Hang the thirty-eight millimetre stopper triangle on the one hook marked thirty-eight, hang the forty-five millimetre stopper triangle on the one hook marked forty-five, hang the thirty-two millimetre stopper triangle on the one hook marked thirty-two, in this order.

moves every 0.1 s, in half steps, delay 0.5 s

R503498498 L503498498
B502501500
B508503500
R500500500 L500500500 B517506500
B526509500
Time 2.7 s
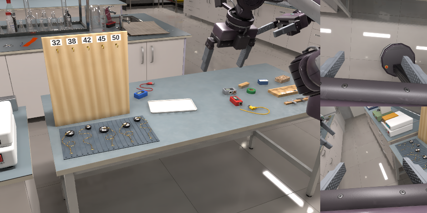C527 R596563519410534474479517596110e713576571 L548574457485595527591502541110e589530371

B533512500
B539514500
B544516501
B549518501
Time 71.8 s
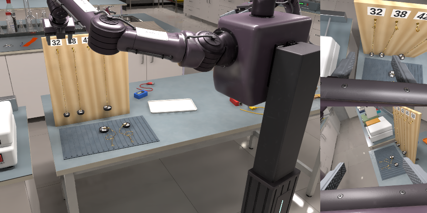C527 R575562585410534474478517596110e673603594 L401585557472574561591500541069e468553460

hold
hold
hold
hold
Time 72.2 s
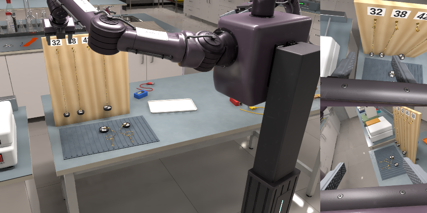C527 R575562585410534474478517596110e673603594 L401585557472574561591500541069e468553460

hold
hold
hold
hold
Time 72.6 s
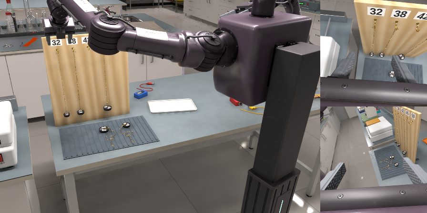C527 R575562585410534474478517596110e673603594 L401585557472574561591500541069e468553460

hold
hold
hold
hold
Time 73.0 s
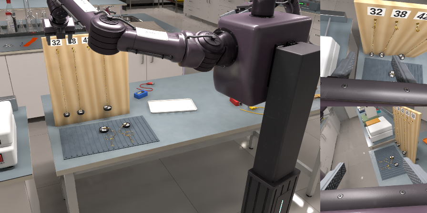C527 R575562585410534474478517596110e673603594 L401585557472574561591500541069e468553460

hold
hold
hold
hold
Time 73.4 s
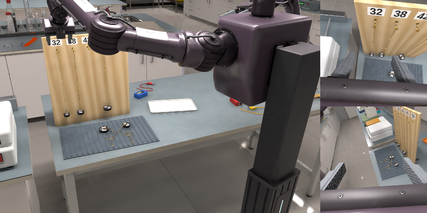C527 R575562585410534474478517596110e673603594 L401585557472574561591500541069e468553460

done
